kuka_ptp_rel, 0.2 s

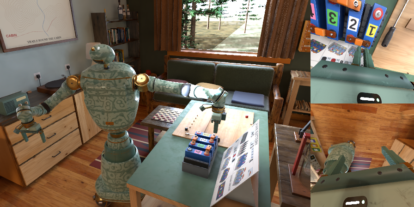R joints 16 51 3 113 164 164 124, 374 -430 48, -9 0 -100, 0 -100 0, 110. L joints 59 81 -32 59 121 -130 93, 380 699 174, 0 0 -100, -96 29 0, 9. Torso joints 306. Base. Camera 1413 475 802, -91 -10 -41, -10 99 -2

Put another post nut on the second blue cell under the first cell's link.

R: PTP_REL {A1 -1.90, A2 0.37, A3 1.84, A4 1.92, A5 0.29, A6 0.38, A7 0.20}
L: PTP_REL {A1 -2.12, A2 2.34, A3 0.02, A4 1.79, A5 1.73, A6 1.92, A7 -0.68}
L: GRIP(0.3)
SET_base({forward -2.9, left 1.0, turn_left -3.18})
